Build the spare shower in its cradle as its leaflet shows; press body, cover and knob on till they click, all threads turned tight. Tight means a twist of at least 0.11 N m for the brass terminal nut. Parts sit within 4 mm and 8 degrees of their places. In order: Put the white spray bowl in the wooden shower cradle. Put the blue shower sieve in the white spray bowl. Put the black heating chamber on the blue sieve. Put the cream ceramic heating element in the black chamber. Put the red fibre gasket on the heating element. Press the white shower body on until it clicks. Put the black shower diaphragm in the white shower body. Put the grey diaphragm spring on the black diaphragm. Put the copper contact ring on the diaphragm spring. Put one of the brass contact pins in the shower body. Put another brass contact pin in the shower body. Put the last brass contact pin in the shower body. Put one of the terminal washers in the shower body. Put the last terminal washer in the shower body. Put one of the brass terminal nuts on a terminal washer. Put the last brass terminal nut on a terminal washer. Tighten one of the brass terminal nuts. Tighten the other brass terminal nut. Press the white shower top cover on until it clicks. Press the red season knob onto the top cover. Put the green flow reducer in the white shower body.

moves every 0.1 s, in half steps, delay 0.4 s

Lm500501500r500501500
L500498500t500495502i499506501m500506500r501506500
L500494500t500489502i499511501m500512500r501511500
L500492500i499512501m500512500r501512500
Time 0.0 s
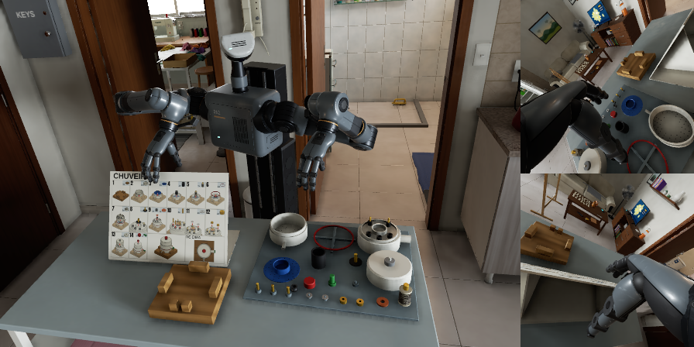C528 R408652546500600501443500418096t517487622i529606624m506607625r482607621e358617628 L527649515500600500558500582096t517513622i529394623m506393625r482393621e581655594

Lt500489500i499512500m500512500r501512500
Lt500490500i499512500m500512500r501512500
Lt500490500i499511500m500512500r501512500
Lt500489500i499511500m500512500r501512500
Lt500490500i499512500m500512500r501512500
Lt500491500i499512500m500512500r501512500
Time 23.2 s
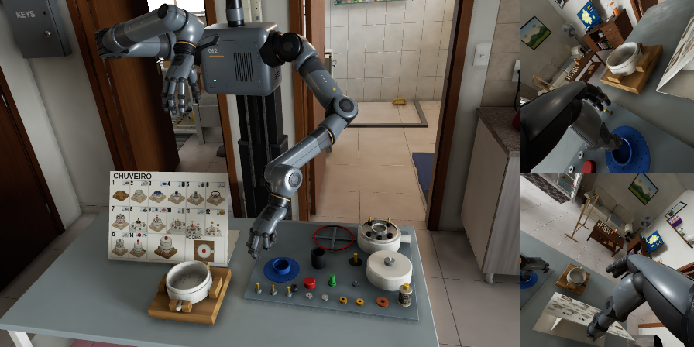C528 R440589532500600500467500405096t517487622i529606624m506607625r482607621e369555597 L490693487500600499562501578062t517493624i527414624m506414624r487460567e557623574

L502528501
L498516499
L500508500
hold
hold
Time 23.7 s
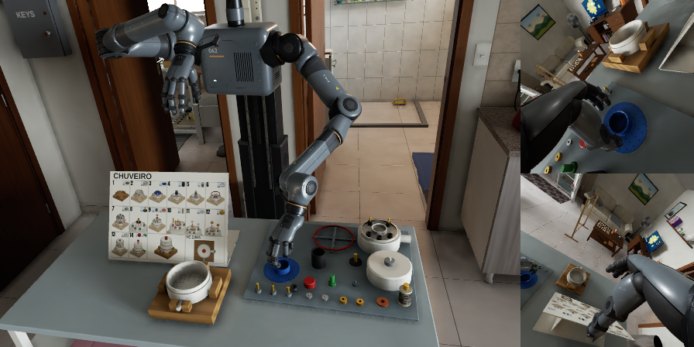C528 R440590532500600500467500405096t517487622i529606624m506607625r482607621e369555597 L501702489500600501558499582062t517493624i527414624m506414624r487460567e561623579

hold
L492514503
L487528505
L491532505
L497528501
L500518500
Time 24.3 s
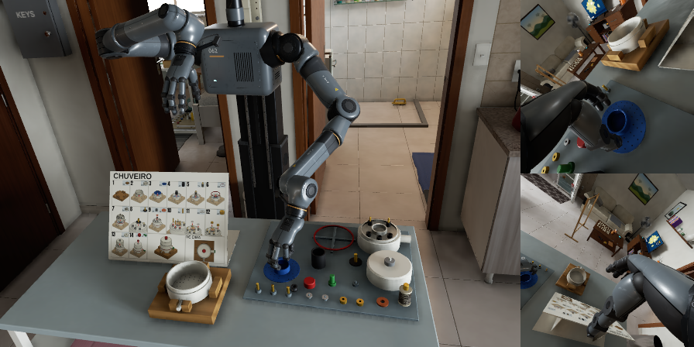C528 R440589532500600500467500405096t517487622i529606623m506607625r482607621e369555597 L501704489501600501558499582062t517493624i527414624m506414624r487460567e560624578

hold
hold
Lt500497500i500504500m500503500
Lt500495500i499506500m500505500
Lm500505500
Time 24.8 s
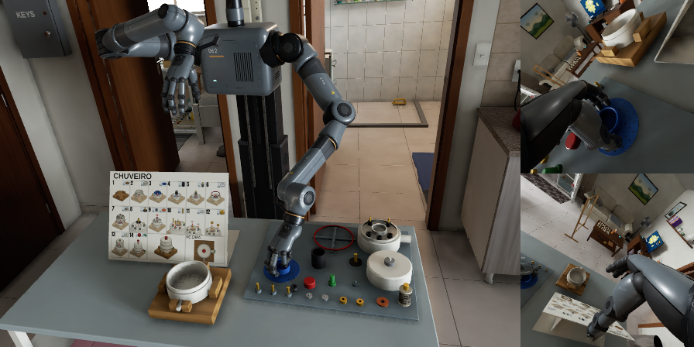C528 R440589532500600500467500405096t517487622i529606623m506607625r482607621e369555597 L499711490501600501558499582062t517493624i527414624m506414624r487460567e556627579

Lt500496500i500505500m500505500
Lt500496500i500505500m500505500
Lt500496500i500505500m500505500
Lt500496500i500505500m500505500
Lt500497500i500501500m500501500r500500499
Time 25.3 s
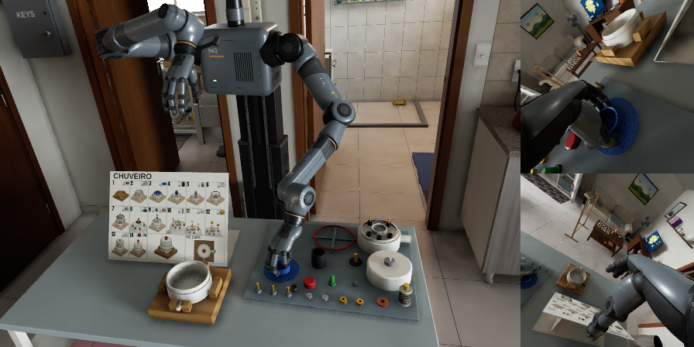C528 R440589532500600500467500405096t517487622i529606623m506607625r482607621e369555597 L499711490501600501558499582053t517488624i527420624m506419624r487460567e556627579

Lt501489499i500503500m500504499r500500497
Lt501481497i500507499m500507498
Lt501480496i499509498m500509497r500500497
Lt501479496i499511498m500511497r500500497
Li499511498m500512497r500500497
Lr500500497
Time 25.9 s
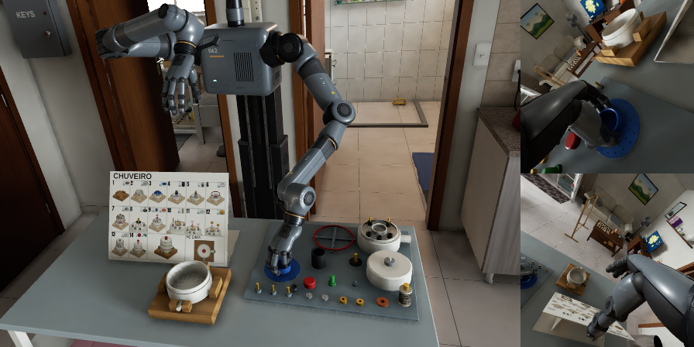C528 R440589532500600500467500405096t517487622i529606623m506607625r482607621e369555597 L499711490501600501558499582046t517486624i526424625m506423625r487460566e556627579

Lr500500497
L500496500
L500478500r500499497
L500454500
L502430501
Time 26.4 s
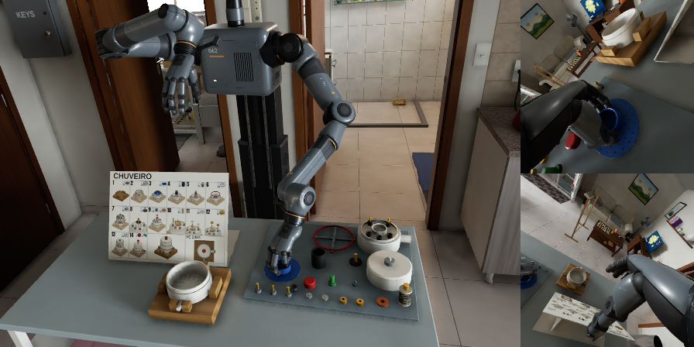C528 R440589532500600500467500405096t517487622i529606623m506607625r482607621e369555597 L499711490501600501558499582044t517484623i526425624m506423624r487460561e556627579

L501412503r500499499
L501398503
L499394502
L500398500501500498500
L500408500
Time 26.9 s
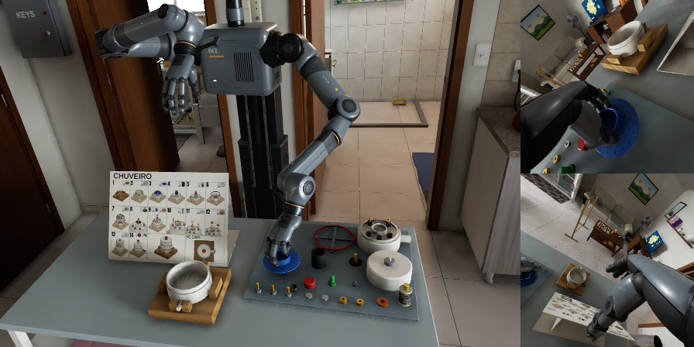C528 R440590532500600501467500405096t517487622i529606623m506607625r482607621e369555597 L499699490501600500558499582044t517484623i526425624m506423624r487459557e560624579

L500428500
L499450502
L500474500
L500492500
hold
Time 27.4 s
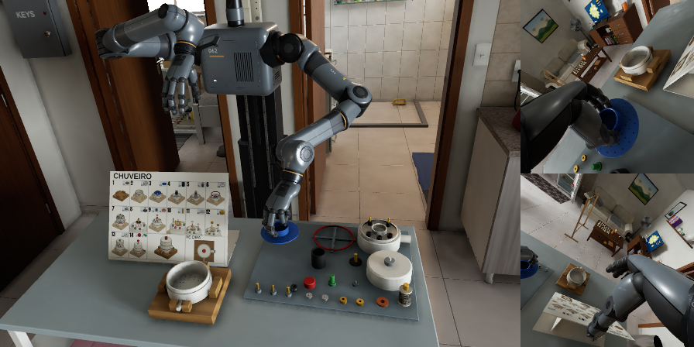C528 R440589532500600500467500405096t517487622i529606624m506607625r482607621e369555597 L499673490501600500557499582044t517484623i526425624m506423624r487458557e569615578

hold
B500500496
B500500484
B500500467
R495500502 L496498500 B500500450
L491498501 B500500439
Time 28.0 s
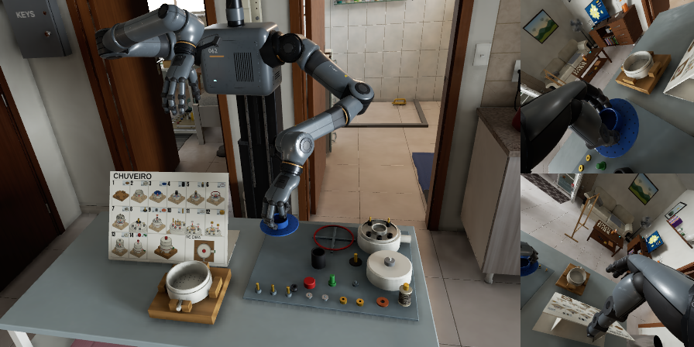C528 R440590532500600500467500405096t517487622i529606623m506607625r482607621e369555597 L499668490501600500558499582044t517484623i526425624m506423624r487458557e571612577

B500500432
R495500502 B500500431
B500500436
B500500444
R506498500 B500500456
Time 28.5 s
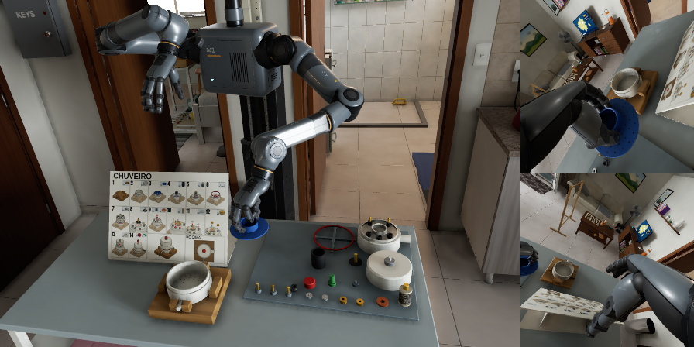C528 R421590539500600501453500412096t517487622i529606623m506607625r482607621e362555612 L473669488501600500570499572044t517484623i526425624m506423624r487458557e560612565

B500500472
L503500499 B500500489
R504500495 L505500498
R506500496
hold
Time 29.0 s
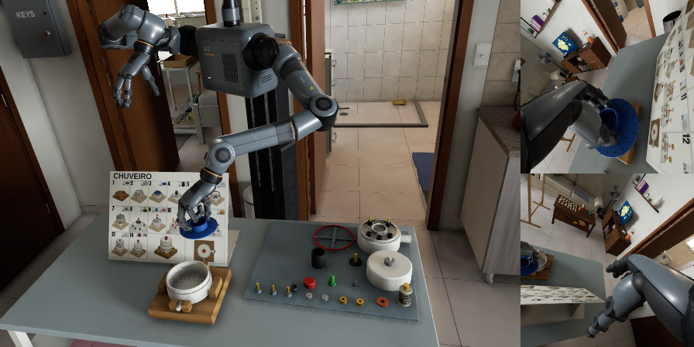C528 R398589554500600500435500424096t517487622i529606624m506607625r482607621e356555639 L438668493501600500583499555044t517484623i526425624m506423624r487458557e538612548

hold
hold
hold
R500504500 L500504500
R503518499e500518500 L500518500e500518500
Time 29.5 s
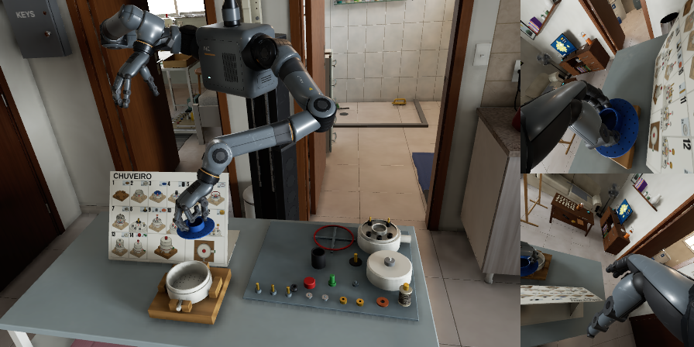C528 R398590554500600501435500424096t517487622i529606623m506607625r482607621e356555640 L438669493501600500584499555044t517484623i526425624m506423624r487458557e536612547

R502534501e500536500 L502534501e500536500
R500546500e500544500 L500546500e500544500
R498550499e500544500 L498550499e499544502
R497548501e500544500 L498546499e499544502
R499538502e500540500 L500536500e500540500
